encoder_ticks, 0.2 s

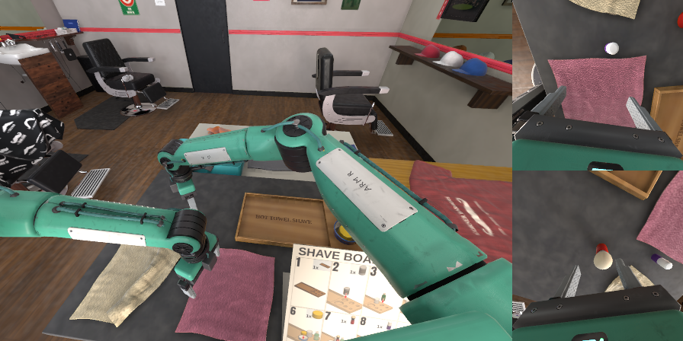R joints 93 -9 -113 59 -76 72 -42, 634 143 148, 1 -2 -100, -95 -30 0, 65. L joints 86 32 -109 128 74 -75 156, 387 92 117, -1 0 -100, 85 -53 -1, 110. Torso joints 699. Base. Head -9 41. Camera 140 -12 698, 74 -13 -66, -16 -99 0
3106,1942,759,2719,1187,2866,1571,65,3025,2414,802,3502,2888,1194,3823,110,699,0,0,2048,1940,2514

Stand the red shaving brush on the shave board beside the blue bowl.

3099,1937,754,2730,1181,2856,1588,65,3025,2415,802,3503,2888,1194,3823,110,699,0,0,2048,1941,2514
